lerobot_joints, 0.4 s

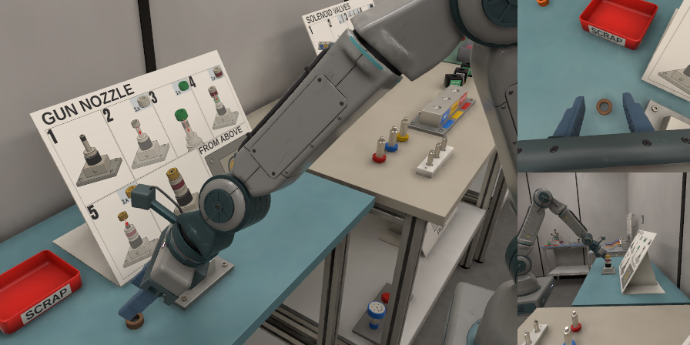R joints -20 21 4 121 32 -3 148, 580 218 57, 61 25 -76, 39 -92 0, 49. Torso joints 432. Camera 206 574 547, 39 -77 -51, -89 -45 0
{"j1.pos": -19.6, "j2.pos": 20.6, "j3.pos": 3.7, "j4.pos": 120.6, "j5.pos": 31.5, "j6.pos": -2.5, "j7.pos": 147.9, "grip.pos": 45, "t1.pos": 431.9}

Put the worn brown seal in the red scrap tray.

{"j1.pos": -18.4, "j2.pos": 21.0, "j3.pos": 5.2, "j4.pos": 120.8, "j5.pos": 31.4, "j6.pos": -3.8, "j7.pos": 148.1, "grip.pos": 45, "t1.pos": 431.9}
